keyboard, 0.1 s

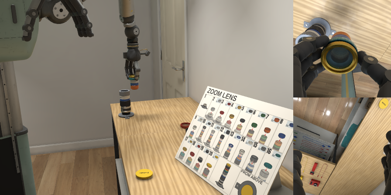R -214 15 751, 0 100 0, 77 0 64, 126, tips 0 -75 145, 23 74 147, 0 74 147, -23 74 147. L -77 278 1584, -1 100 0, 39 0 -92, 49, tips 0 30 144, 23 -28 146, 0 -37 147, -23 -29 146. Base. Camera 1363, -1 24 97, 100 5 0

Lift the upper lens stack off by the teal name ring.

L> d12 f5 s13 x15
